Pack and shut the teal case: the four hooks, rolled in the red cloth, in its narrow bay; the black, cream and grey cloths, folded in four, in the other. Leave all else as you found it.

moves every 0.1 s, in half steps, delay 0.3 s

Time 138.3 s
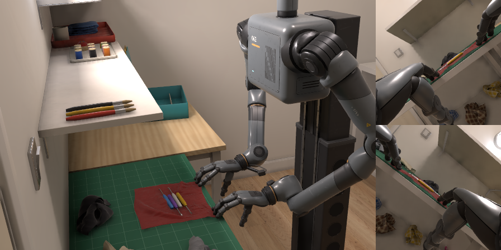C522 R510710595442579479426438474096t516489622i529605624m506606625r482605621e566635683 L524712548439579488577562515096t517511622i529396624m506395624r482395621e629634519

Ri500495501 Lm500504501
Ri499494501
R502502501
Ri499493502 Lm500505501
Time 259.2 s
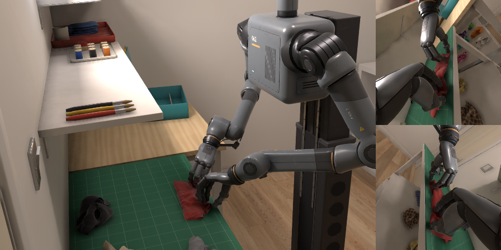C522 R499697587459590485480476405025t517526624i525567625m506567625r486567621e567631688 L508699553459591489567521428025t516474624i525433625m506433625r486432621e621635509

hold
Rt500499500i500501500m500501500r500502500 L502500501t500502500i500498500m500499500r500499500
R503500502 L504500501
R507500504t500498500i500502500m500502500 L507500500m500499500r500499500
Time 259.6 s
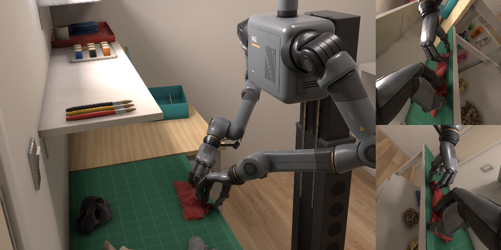C522 R499697587459590485480476405030t517524624i526570625m506570625r485570621e567631688 L508699553459591489567521428030t516476624i526431625m506430625r485430621e621635509

R509500508t500498500i500502500m500502500r500502500 L511500498t500502500i500498500m500498500r500498500
R514500512t500498500i500502500m500502500 L517500497
R516502513t500498500i500502500m500502500r500502500 L519502496t500502500i500498500m500497500r500498500
R516502513t500498500i500502500m500502500 L519502496m500498500
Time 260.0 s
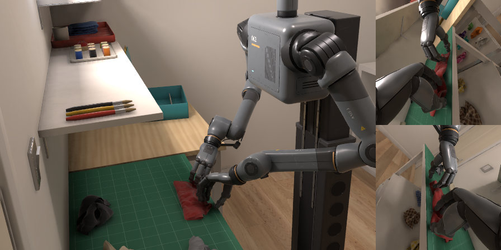C522 R500697588459590485480476405032t517523624i526571625m506571625r485572621e568630688 L509699553460591489567521428033t516478624i526429625m506429625r485429621e622634509

R514502512t500497500i500502500m500502500r500502500 L517502497t501503500i500498500m500498500r500498500
R508498510 L515498496r500498500
R503484509499502497500t500496500i500503500m500503500r500504500 L511484495502500497500m500499500
R503468507500506493500t500498500i500502500m500502500r500502500 L507468493503500492500
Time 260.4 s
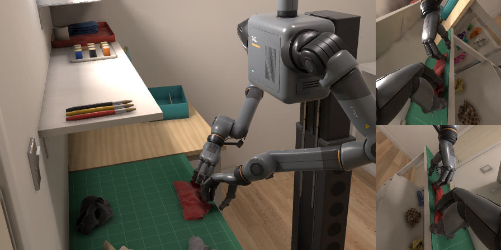C522 R503697591459590485480476405037t517520624i526574625m506574625r485574621e571628690 L513699552459591489567521428037t516480624i526427625m506426625r485427621e625632509

R502460504501510488500t500495500i500505500m500505500r500505500 L506460492502500489500
R501458503499514487500t500498500i500502500m500502500r500502500 L502458489503500488500
R497470498498516489500t500495500i501505500m500505500r500505500 L501468488506502492500
R496484495499518490500t500498500i500502500m500501500r500501500 L498478484508502496500
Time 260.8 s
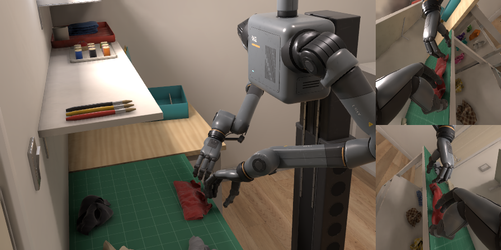C522 R504692592462592486476476406043t517517624i526576625m506577625r485577621e572626692 L516695551463592490567519429040t517482624i526425625m506425625r485425621e627629506

R495490489498522492500t500494500i501506500m500506500r499506500 L496484481509502497500
R491490484498524492500t500498500i500502500m500502500r500502500 L493486478512502496500
R489492481498524492500t500494500i501506500m500506500r499506500 L492486473512502496500
R487492477498524492500t500498500i500502500m500502500r500502500 L490486472511502498500
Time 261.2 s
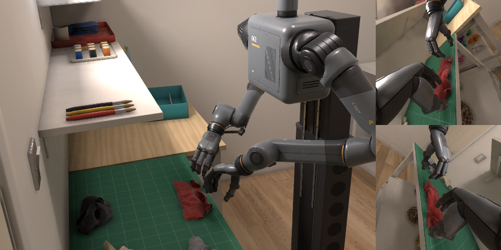C522 R504687592469594490462478410051t516513624i527581625m506581625r484581621e574626692 L516688548468595495568519429040t517482624i526425625m506425625r485425621e624625497

R485494476499526490500t500494500i501506500m500506500r499506500 L488488471511502498500
R485492473498526489500t500497500i500502500m500502500r500502500 L488490468511502498500
R483494472498526489500t500493500i501506500m500506500r499506500 L486490467509502497500
R482494469499526490500t500497500i500502500m500503500r500503499 L486490467509502497500
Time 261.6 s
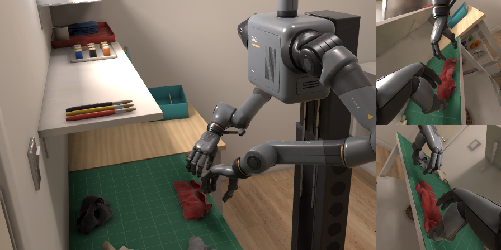C522 R501685588474596493445480419061t516508624i527586625m506586625r484586621e581631682 L514685543470595504567524430040t517482624i526425625m506425625r485425621e620619486

R481494468498528492500t500494500i501506500m500506500r499506499 L486492467509502497500
R480496469498526492500t501497500i500503500m500503500r500503500e499520437 L486494467509502497500
R480496469499526490500t501494500i501506500m500506500r500506500e480520455 L486494467509502497500
R481496471498524492500t500497500i500503500m500503500r500503500e468520464 L485494468509500497500
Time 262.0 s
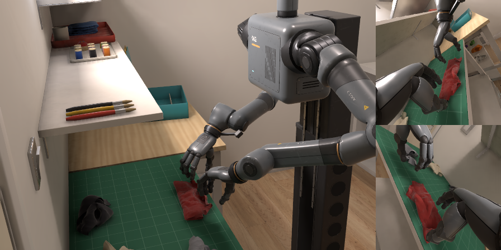C522 R498684582481598497428484433072t516502624i528591625m506591625r483591621e584638667 L511683536472595512567528431040t517482624i526425625m506425625r485425621e613609476

R480496472498522492500t500495500i500505500m500505500r500505500e467520471 L484496470508500498500
R482498473498522492500e462518474 L487498472507502497500
R483498474498520492500t500495500i500504500m500505500r500505500e461514479 L488498475507502497500
R484498477499518494500e461512483 L488498475
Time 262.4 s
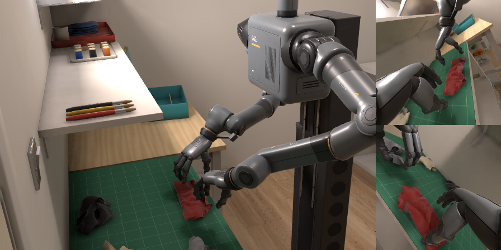C522 R494683575488599498415489448084t517497624i528597625m506597625r483597621e581642656 L508681529474595519567532433040t517482624i526425625m506425625r485425621e603598468

R486500481499514494500t500495499i500504499m500505500r500505500e467510485 L490498476504500498500
R491500484501512496500e477508484 L492498483e458464494
R494498491e487504491 L495498489e475480498
Le491492499
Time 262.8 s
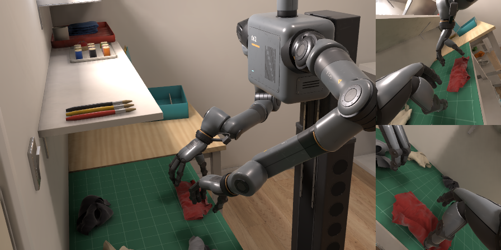C522 R490683570494600498408493462094t517492623i529602625m506602625r482602621e572646651 L505681523475594523567534434040t517482624i526425625m506425625r485425621e591586463

hold
R502500501
hold
hold
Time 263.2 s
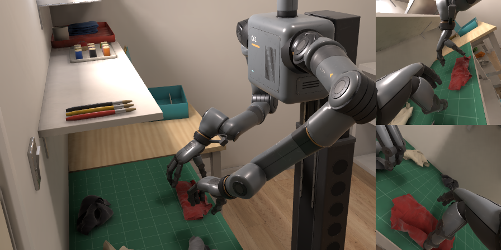C522 R489683568495600498406495465096t517488622i529604624m506605625r482605621e569647648 L504680521475594524567534434040t517482624i526425625m506425625r485425621e585581462

R489498498499500502500t500503501i500498501m500498500r500497500e488500504 L491500496500496500500
R478498497498500503500t500505502e473502508 L479500491500492500500m500499500
R468496498498500503500i500496500m500496499r500495500e458504513 L471500490500488500500
R462496496498500506500t500505500i499495500m500496499r500495500e446504517 L465498488502486501500i500499500r500499500
R456496494497500508500t500503500m500495500e441502516 L460496485502484501500
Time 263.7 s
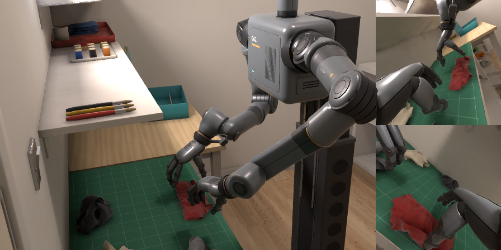C522 R488683568495600498406494465096t517489622i529604624m506604625r482605621e568647649 L503680520475594523568534435040t517482624i526425625m506425625r485425621e585581462

R452494492497500508500t500505501i500498501m500499501r500495500e442500512 L456496480499482502500
R448492492497500508500t500503500i500497500m500496500r500497500e448500502 L453498473499480502500
R442492493497500508500t500505501m500498500r500495500e457500493 L445496470499476502500t500501500
R436492491496500509500t500498500i500501500m500499500r500499500e462498489 L440494472499474502500
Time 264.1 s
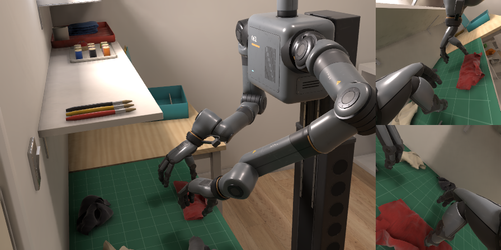C522 R480682566491599496407490465087t517496624i528598625m506599624r483599621e557648652 L495680518473594522574535442041t517482624i526425625m506424625r485424621e591590464

R433492489496500509500t500503500i500498500m500496500r500496500 L438496470499474502500
R432492490496500509500t500501499i500496500m500495500r500496500 L436494474499474502500
R432492490495500511500t500503499m500495500r500495500 L436494474499472502500i500499500m500499500r500499500
R432492490495502511500t500502499i500497499m500495500r500496500 L436496474501472503500
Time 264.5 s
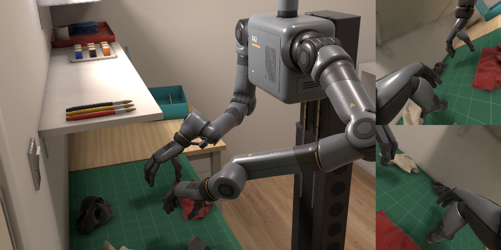C522 R467680564485599494408483466081t517499624i528596625m506597625r483594621e546647651 L484679512469594517583535456042t517482624i526424625m506424625r485424621e599610472

R435492490496500509500t500504500i500496500m500495500r500496500 L437496475499474504500
R436492491496500509500t500506500i500495500m500495500r500496500 L438494478498476503500
R439492490496500509500t500506500i499494500m500495500r500495500e460490488 L438494478499476502500
R441492492496500509500t500505500m500495500e455486496 L442494478499476502500
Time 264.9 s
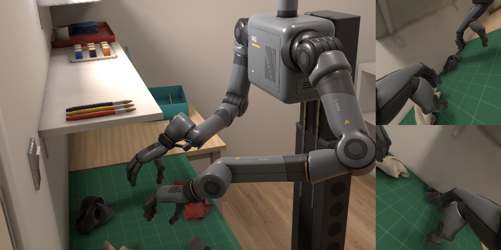C522 R452678562477597491409476467073t517502623i528591625m506591625r484589621e538646647 L470679505466593511590535474043t517483624i526424625m506423625r485423621e595626483

R444494494496500509500t500505500i500495500m500495500r500496500e457486495 L447494482498478503500t500501500
R451494494497500508500t500505500i500495500m500496500r500496500 L452494485499482502500
R458494494498500506500t500501500i500499500m500499500r500495500 L458494487499484502500m500499500r500499500
R467494495498500506500t500507500i500496500m500498500 L467496488499486502500i500499500
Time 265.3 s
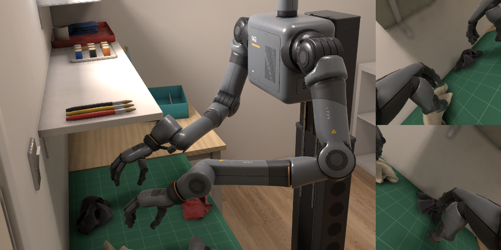C522 R438676559471595488411469467060t517508623i527585625m506585625r484584621e529644644 L457678499464593504593536491043t517483624i526424625m506423625r485423621e586636494

R474496495498500506500t500503500i500496500m500496500 L475498491499490502500
R485498497t500503500i500498500m500498500r500499500 L484496494499494502500
Rt500510499i500494499m500496499 L494498498
Rt499500500i500499500m500499500
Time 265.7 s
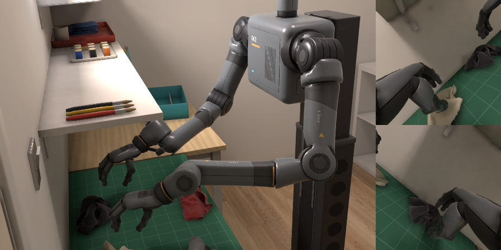C522 R428675558466593487413464467053t517512624i527581625m506581625r485579621e523642642 L448678496463593499593537503044t517483624i526423625m506423625r485423621e578640502

Rt500499500
Rt500497500m500500501r500499500 Li500501500m500501500r500501500
R495500497501502498500m500499500e491494499 L497502505500494500500
R490500493t500501500i500499500r500498500e479490496 L490504508501486498500t500499500
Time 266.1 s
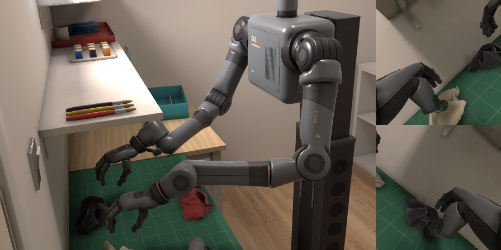C522 R426675557465593487413463468040t517520623i526576624m506577624r485578621e522641641 L446677495463593498593537505045t517483624i526423625m506422625r485422621e576640504

R485502490501504496500t500503500i500498500e473486489 L485506512501478498500m500501500r500501500
R481504485502506494500t500501500m500498500e471484483 L481508514499472497500t500498500i500501500m500502500r500501500
R479502481502504494500t500502500m500499500r500499500e465480481 L479512517501468496500r500501500e465512566
R479502481502504494500t500500501i500499500m500499500r500499500e462476482 L476514518501468496500i500502500r500502500e463504552
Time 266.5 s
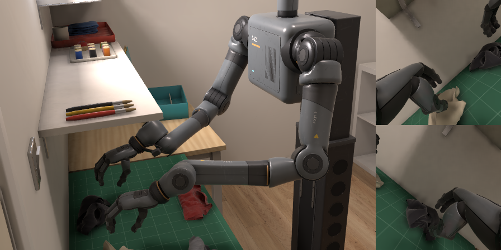C522 R425675556465593487413463468044t517517623i526577625m506577625r485577621e520640641 L445678496463593496592537510044t517483624i526424625m506423625r485423621e574642508

R478502483502506494500t500502500i500498500r500499500e467476478 L474516517501468496500e461498541
R478504483503506492500t499500500i500499500m500499500r500499500e469476474 L476518518501468496500t500499500m500501500e460494531
R478506483502504494500t500503500i500498500r500499500e472476474 L477518516499472497500r500501500e462490518
R478506486501504496500t500501500i500499500m500498500r500498500e475478476 L479518513501476498500i500502500m500502500r500501500e465488505
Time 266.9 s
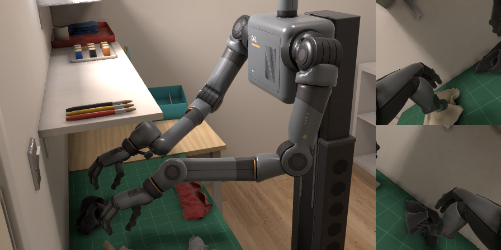C522 R421676552470595490410468471040t517519623i526575625m506576625r485576621e513636637 L441680499468594489589534531041t517482624i526425625m506425625r485424621e567644522

R482506488502504497500t500503500i500498500m500499500e481482478 L482518509501482498500t500498499i500503499r500501500e469488499
R487506491t500499500i500499500m500499500 L486518507501488498500t500498500i500501500e473488497
R489508495t500499500i500501500m500499500 L489520502500494500500e480490494
R489514498t500499500i500501500 L491522499i500499500e486492488
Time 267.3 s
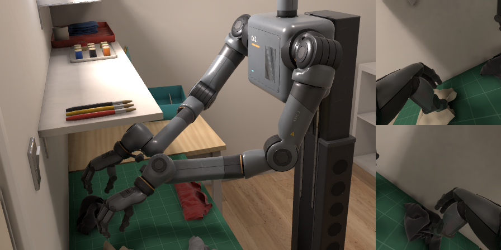C522 R416677549474596492407473474037t517521624i526573625m506574625r485574621e506631631 L436685502473595484581531550039t517481624i526426625m506426625r485426621e559642526

R491522499 L492526497500500500500e487492484
R492526497 L492528497e486490478
R494530498 L493528496e486490481
R494530498 L494528494e487490487
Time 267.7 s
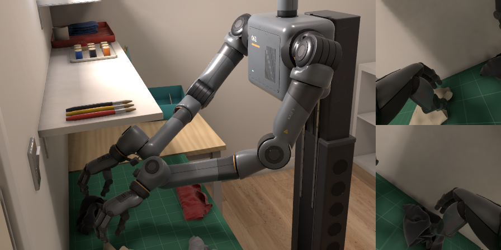C522 R414680547475597493407474474036t517520624i526573625m506573625r485573621e505629627 L433689503475595482578531555036t517479624i526427625m506427625r485426621e554640524

R494524501 L495522497e488492489
R497518501 L498518496e491492492
R500512500 L498510496e494496494
Le498498499
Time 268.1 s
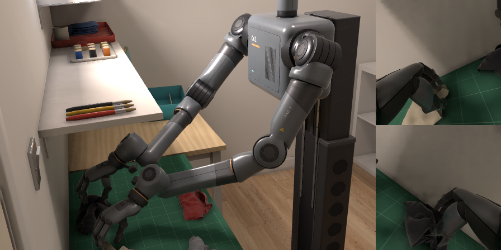C522 R412686547475597493407474474036t517520624i526573625m506573625r485573621e505628624 L432695501475595482578531555036t517479624i526427625m506427625r485426621e551638521

hold
L502500501
hold
hold
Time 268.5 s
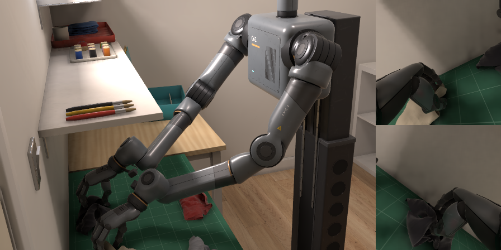C522 R412689547475597493407474474036t517520624i526573625m506573625r485573621e505627622 L431698501475595482578531555036t517479624i526427625m506427625r485426621e549637520

R500502500t500501500r500497500 Lt500499500i500501500m500501500r500504500
R500502500499500497500t501508499i500496500m500498500r501494500 Lt500495499i500503499m500502499r501507500
R501502498t501515497i499492499m500496499 Lt499498500i500502500m500503500r500502500
R501502498501500496500t501520495i499489497m500494498r500496500 Lt500499500m500501500r500504500
R501502498t501516496i499490498m500494499r500497500 Lt500494499i500504500m500502500
